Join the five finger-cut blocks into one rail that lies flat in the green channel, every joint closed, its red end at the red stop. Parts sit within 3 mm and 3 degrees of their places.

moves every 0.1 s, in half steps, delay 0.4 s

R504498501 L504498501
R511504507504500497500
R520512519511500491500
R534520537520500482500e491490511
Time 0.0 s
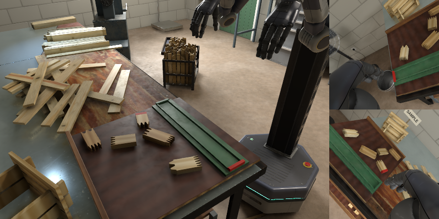C534 R543577502500600500432500427096t515488623i521606624m504606625r487607622l472604602e576579576 L580570431500600500568500573096t515512623i521394624m504394625r487393622l472396602e641577476

R550526553530500474500e480468534
R550524553530500474500e474456545
R541516544523500479500e477458537
R527506526514500488500e483474522
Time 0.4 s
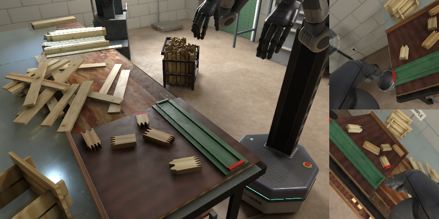C534 R547580507508599508433511427096t515488623i521606624m504606625r487607622l472604602e576578577 L580570431500600500568500573096t515512623i521394624m504394625r487393622l472396602e641577476

R513500510e491488507
R504500501502500498500
hold
hold
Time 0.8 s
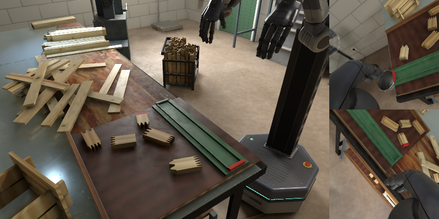C534 R556583517523594524436533431096t515488623i521606624m504606625r487607622l472604602e572570585 L580570431500600500568500573096t515512623i521394624m504394625r487393622l472396602e641577476

hold
Ri501500500r500489501l500498501
Ri502500500m501500500r500458494l502476507
Ri502500500m502500500r502437467l506446496
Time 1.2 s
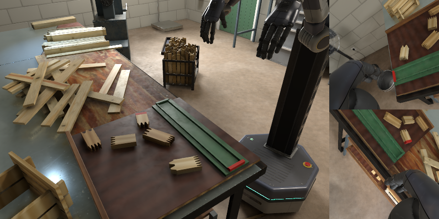C534 R556583517524594525436535431096t515488623i521606624m504606625r487607622l472604602e571570585 L580570431500600500568500574096t515512623i521394624m504394625r487393622l472396602e641577476

Rm502500500r503449448l507439468
Rl505461455
R504498501l501489465
Rl500501484
Rr500501495l500501494
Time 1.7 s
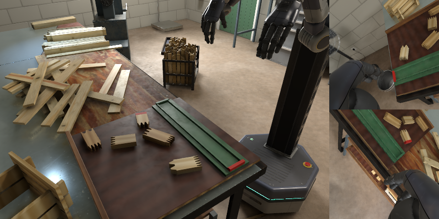C534 R556583517524594525436535431096t515488623i523606624m506606625r489543591l477550598e571570585 L580570431500600500568500574096t515512623i521394624m504394625r487393622l472396602e641577476

Rl501500497 B500498503
B501493510
L502500500 B502487520
B503480530
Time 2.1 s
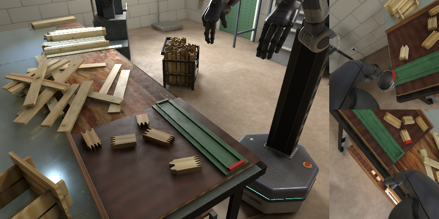C534 R556583517524594525436535431096t515488623i523606624m506606625r490539569l478539561e571570585 L580570431500600500568500574096t515512623i521394624m504394625r487393622l472396602e641577476

B505473540
B506467549
B507463556
B508459563
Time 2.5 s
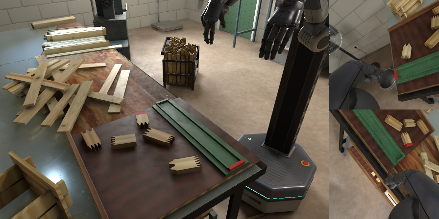C534 R553583513522594527440534428096t515488623i523606624m506606625r490540567l479539560e564570583 L582570429500600500564500577096t515512623i521394624m504394625r487393622l472396602e640577478

B509455569
B510452573
B511449577
B511448579
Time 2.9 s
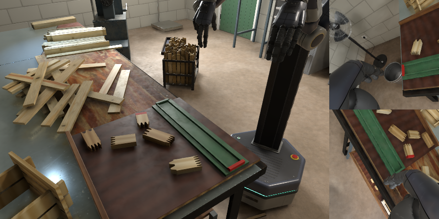C534 R543583504517594530453535419096t515488623i523606624m506606625r490540567l479539560e542570573 L585570425500600500550500587096t515512623i521394624m504394625r487393622l472396602e634577482

B511447580
B511448579
B511449578
B510451575
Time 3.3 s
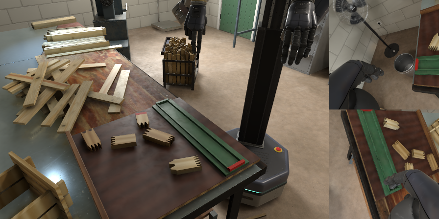C534 R531583487510594533473535410096t515488623i523606624m506606625r490540567l479539560e515570554 L590570420500600500529500596096t515512623i521394624m504394625r487393622l472396602e625577487

B509454570
B509458565
B508462558
B506466551
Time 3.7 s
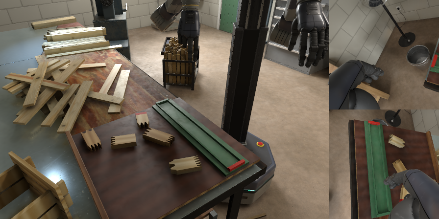C534 R524583465501594535497535406096t515488623i523606624m506606625r490540567l479539560e492570529 L598570416500600500503500600096t515512623i521394624m504394625r487393622l472396602e616577490

B505472542
B504478533
B502485523
B501491513
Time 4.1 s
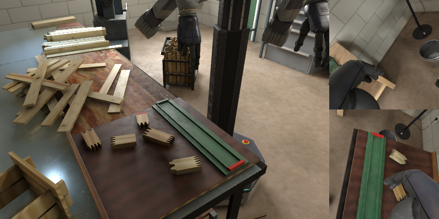C534 R522583450495594534513535407096t515488623i523606624m506606625r490540567l479539560e479570507 L604570414500600500486500599096t515512623i521394624m504394625r487393622l472396602e608577491

hold
hold
hold
hold
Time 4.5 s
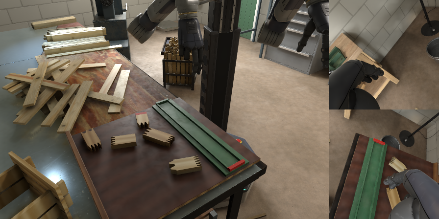C534 R522583445493594534519535408096t515488623i523606624m506606625r490540567l479539560e475570497 L606570414500600500480500598096t515512623i521394624m504394625r487393622l472396602e605577490

hold
R490508501498490500500t500502501i500496501m500498500e489492521
R475518503494474499500t500510501i500486501m500489500e488496549
R453536504490452497500t500511501i501486501m500488500e497506586
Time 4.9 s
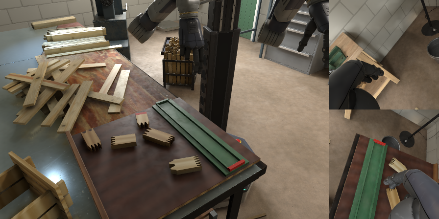C534 R522583445493594534519535408096t515488623i523606624m506606625r490540567l479539560e475570497 L606570414500600500480500598096t515512623i521394624m504394625r487393622l472396602e605577490

R439550504487436492500t500512501m500488500e507510602
R443544501487444492500t500505500m500495500e516512577
R458532499491458495500m500499500e561554528
R468528500494464497500t500508500i499495500m500497500r500500498l500501499e587572499
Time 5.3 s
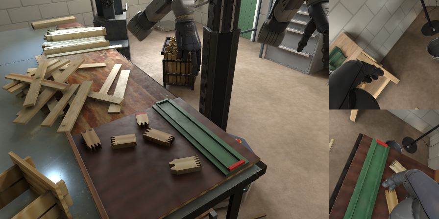C534 R516588445488595529537531412084t515496624i523593626m506597625r490540567l479539560e474570507 L606570414500600500480500598096t515512623i521394624m504394625r487393622l472396602e605577490

R471530502497466496500t500501500i499500500m500499500r500500499e571554493
R469528502495468495500t500508500i499497500m500495500r500500499e543530495
R467528504495468495500t500498500i500502500m500499500r500500501l500500501e523516497
R455536502495456495500e496498498
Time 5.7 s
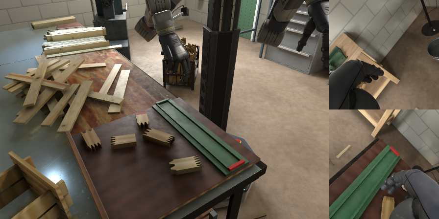C534 R506596444485597517567522429073t515503624i524590626m506592625r490540566l479539560e485579517 L605570414500600500480500598096t515512623i521394624m504394625r487393622l472396602e605577490

R429562501493430489500m500502500
R409584498492412483500
R408590496494414481500
R420588498498424484500
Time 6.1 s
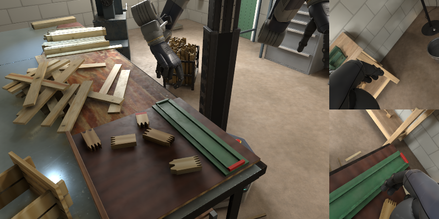C534 R498604444486599509584517449069t515505625i523589626m506589625r490540566l479539560e491583516 L606570414500600500480500598096t515512623i521394624m504394625r487393622l472396602e604577490

R444578499500444488500
R467564502499466494500
R486542502498484498500
R498524504
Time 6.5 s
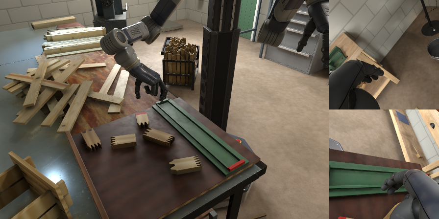C534 R479623443497600500600503507071t515504625i523590626m506591625r490540566l479539560e478574508 L605570414500600500480500598096t515512623i521394624m504394625r487393622l472396602e605577490

R501512504500500502500
hold
hold
hold
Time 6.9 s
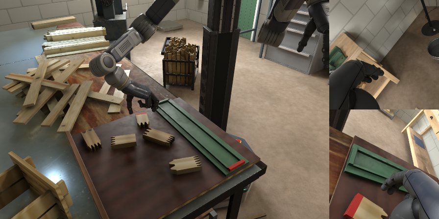C534 R475633443501600500597499523071t515504625i523590626m506591625r490540566l479539560e476572502 L606570414500600500480500598096t515512623i521394624m504394625r487393622l472396602e605577490

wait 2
R501496504
R503496504
hold
R502498502
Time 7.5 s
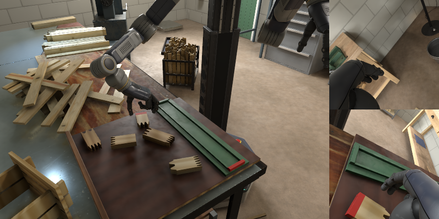C534 R475634443500600500597500523071t515504625i523590626m506591625r490540566l479539560e477572502 L606570414500600500480500598096t515512623i521394624m504394625r487393622l472396602e605577490

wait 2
R502502502t500504500i500496500m500495500
R500510502
R500522502t500504500i500496500m500495500
R502530502500498500500t500504500i500496500m500495500
